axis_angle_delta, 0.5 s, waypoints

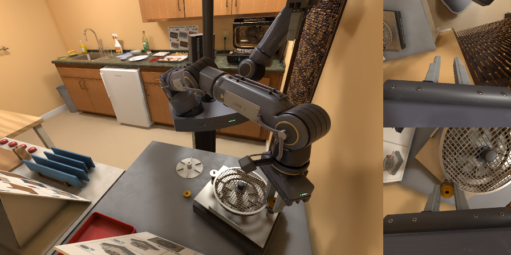R 675 -54 136, 0 0 -100, -100 2 0, 24. L 354 158 453, 0 0 -100, -61 79 0, 24. Base. Camera 884 -286 539, -82 15 -56, 22 97 -6

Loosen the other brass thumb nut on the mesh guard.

right position: 0.1 0.1 0.0; rotation: 0.00 0.00 1.00 57.7; gripper: 0.0
left position: 0.0 0.0 0.0
base: 0.0 0.0 0.0
